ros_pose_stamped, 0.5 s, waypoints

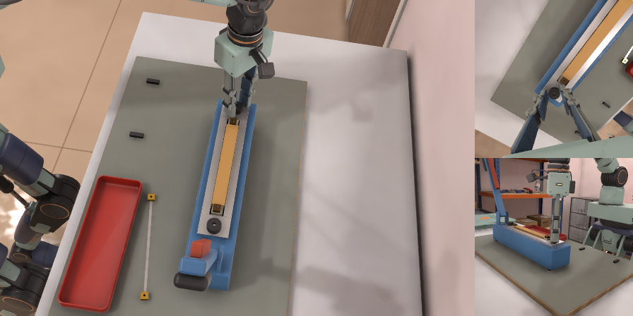R 596 149 128, 0 -1 -100, -63 -78 0, 30. Base. Camera 635 -595 988, -2 58 -82, 99 14 7
pose: {position: {x: 0.5956, y: 0.1489, z: 0.1284}, orientation: {x: 0.943, y: -0.332, z: 0.003, w: 0.002}}
gripper: {position: 0.0304}
base: {forward: 0.0000, left: 0.0000, turn_left: 0.000}

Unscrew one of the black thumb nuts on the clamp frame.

pose: {position: {x: 0.5949, y: 0.1490, z: 0.1319}, orientation: {x: 0.634, y: -0.773, z: 0.001, w: 0.003}}
gripper: {position: 0.0300}
base: {forward: -0.0002, left: 0.0000, turn_left: 0.000}
